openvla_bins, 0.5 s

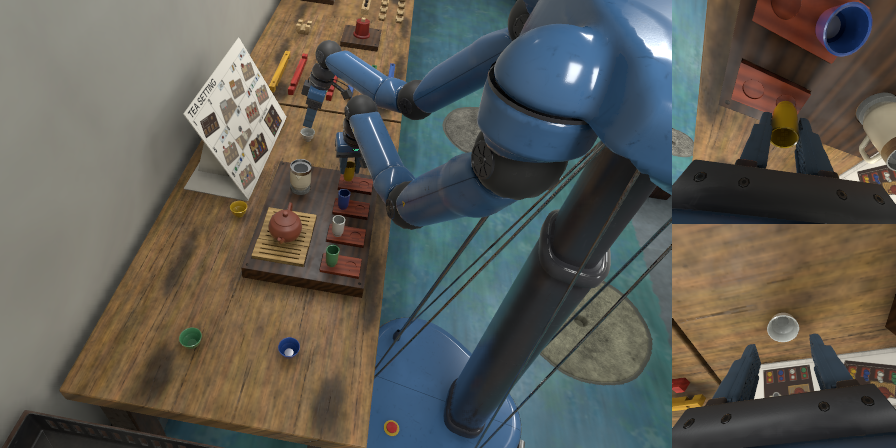R -81 -337 1531, -27 63 73, -15 72 -68, 60. L 38 -158 1358, -10 51 85, -99 3 -13, 30. Base. Camera 985, 8 -68 -73

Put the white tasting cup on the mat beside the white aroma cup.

123 142 143 128 128 128 163 127 134 135 128 128 128 69 128 128 128
